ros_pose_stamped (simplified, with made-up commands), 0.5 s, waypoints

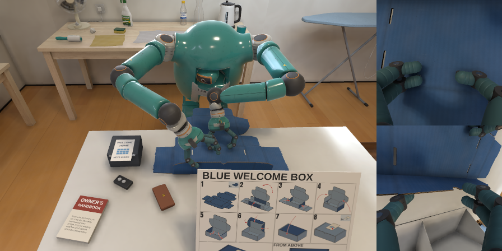R 616 -65 99, 1 54 -84, -27 81 52, 76, tips 0 -50 147, 12 43 145, -12 43 145. L 492 19 7, 50 14 -86, 4 -99 -14, 46, tips 0 31 128, 12 -32 130, -12 -32 131. Base. Camera 1193 -157 734, -77 3 -64, 3 100 1
right_pose: {position: {x: 0.6160, y: -0.0647, z: 0.0990}, orientation: {x: -0.128, y: 0.950, z: 0.281, w: 0.042}}
right_gripper: {position: 0.0759}
right_thumb: {thumb_x: 0.0000, thumb_y: -0.0498, thumb_z: 0.1474}
right_index: {index_x: 0.0115, index_y: 0.0432, index_z: 0.1445}
right_middle: {middle_x: -0.0115, middle_y: 0.0432, middle_z: 0.1445}
left_pose: {position: {x: 0.4920, y: 0.0191, z: 0.0073}, orientation: {x: -0.963, y: -0.001, z: -0.260, w: 0.071}}
left_gripper: {position: 0.0460}
left_thumb: {thumb_x: 0.0000, thumb_y: 0.0311, thumb_z: 0.1277}
left_index: {index_x: 0.0115, index_y: -0.0320, index_z: 0.1302}
left_middle: {middle_x: -0.0115, middle_y: -0.0320, middle_z: 0.1308}
base: {forward: 0.0000, left: 0.0000, turn_left: 0.000}

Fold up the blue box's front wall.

right_pose: {position: {x: 0.5602, y: -0.1616, z: 0.1105}, orientation: {x: -0.098, y: 0.930, z: 0.354, w: 0.017}}
right_gripper: {position: 0.0681}
right_thumb: {thumb_x: 0.0000, thumb_y: -0.0416, thumb_z: 0.1434}
right_index: {index_x: 0.0115, index_y: 0.0429, index_z: 0.1447}
right_middle: {middle_x: -0.0115, middle_y: 0.0429, middle_z: 0.1447}
left_pose: {position: {x: 0.4937, y: 0.0226, z: -0.0072}, orientation: {x: -0.963, y: -0.002, z: -0.254, w: 0.087}}
left_gripper: {position: 0.0566}
left_thumb: {thumb_x: 0.0000, thumb_y: 0.0407, thumb_z: 0.1337}
left_index: {index_x: 0.0115, index_y: -0.0322, index_z: 0.1306}
left_middle: {middle_x: -0.0115, middle_y: -0.0323, middle_z: 0.1316}
base: {forward: -0.0002, left: -0.0002, turn_left: 0.000}
